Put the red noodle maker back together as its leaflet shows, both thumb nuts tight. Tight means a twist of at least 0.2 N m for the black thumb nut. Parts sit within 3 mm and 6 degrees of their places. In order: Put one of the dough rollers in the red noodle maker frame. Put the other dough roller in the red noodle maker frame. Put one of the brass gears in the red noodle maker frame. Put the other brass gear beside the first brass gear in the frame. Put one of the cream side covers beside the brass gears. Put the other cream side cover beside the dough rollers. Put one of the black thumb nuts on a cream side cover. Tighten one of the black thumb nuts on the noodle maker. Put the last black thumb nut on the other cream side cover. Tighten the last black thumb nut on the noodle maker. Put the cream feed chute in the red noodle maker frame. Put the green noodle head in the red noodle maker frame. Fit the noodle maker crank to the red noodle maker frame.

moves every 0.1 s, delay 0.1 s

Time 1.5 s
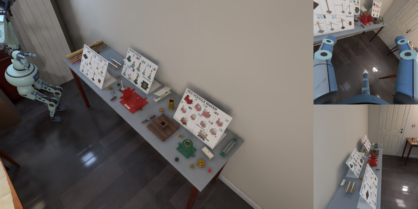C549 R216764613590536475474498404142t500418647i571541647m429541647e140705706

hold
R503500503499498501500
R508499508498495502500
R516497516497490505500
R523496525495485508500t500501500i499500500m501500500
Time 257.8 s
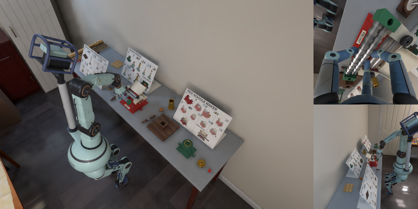C549 R424809546513598515570480568032t500470647i515513644m484513644e382704467

R510513509
R507507507
R505503504
R503500502
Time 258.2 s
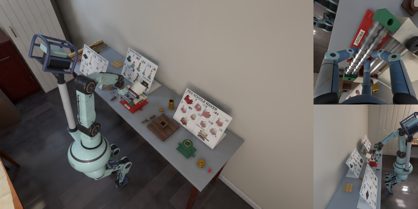C549 R428815550512598513570482569032t500470647i515513644m484513644e387706475

hold
hold
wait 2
R499499499499500500500
R499500499
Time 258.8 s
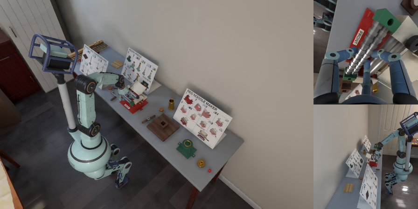C549 R428815550512598514570482569032t500470647i515513644m484513644e387706476

R500501499
R500502499
R500504499500501500500
R500505500
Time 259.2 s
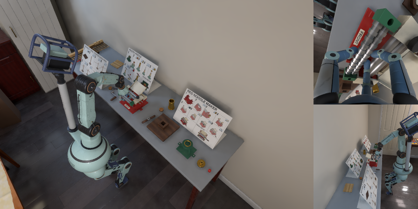C549 R428816550512598513570482569032t500470647i515513644m484513644e388706477

R500505500
R499504500
R499503499
R500501499
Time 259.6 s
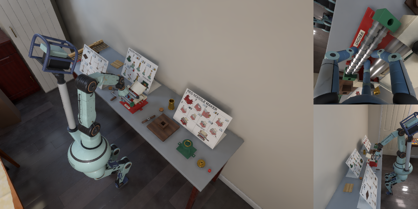C549 R428819550513598513571482569032t500470647i515513644m484513644e389707478

R500501500
hold
hold
hold
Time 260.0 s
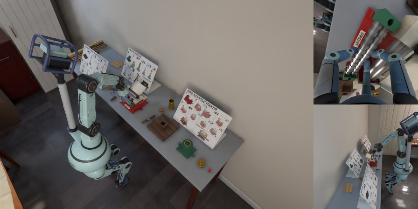C549 R428820550513598513570482569032t500470647i515514644m484513644e389707478

R500499500
R500501500
R500503500
R500505499
R499506499
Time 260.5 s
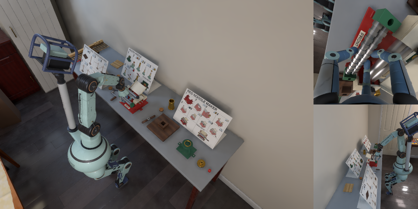C549 R428821550513598513570482569032t500470647i515514644m484513644e389707479

R499505500
R500503500
R500502500
hold
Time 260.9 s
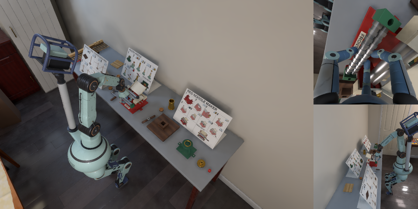C549 R428824550513598513570482569032t500470647i515514644m484513644e390707480

hold
R500501500t500507498i498496499m502496499
R499500499t500500499i500499500m501500500
Rt500498500i502501500m498501500
Rt500496500i504502500m496502500
R500500500t500490500i513506501m486506501
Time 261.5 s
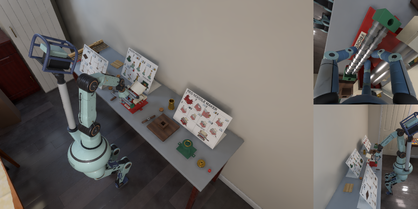C549 R428824549513598513570482569035t500468647i516515644m483515644e390707480

Rt500490500i518506502m482506502
Rt500496500i515504502m486504502
Rm493501501
Ri503500501
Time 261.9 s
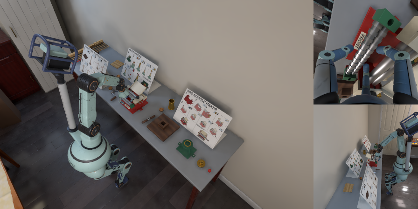C549 R428824549512598513570482569062t500460647i533520646m467520646e390707481

R500497500
R500493500
R499487500
R498482499t500506500i496497500m504497500
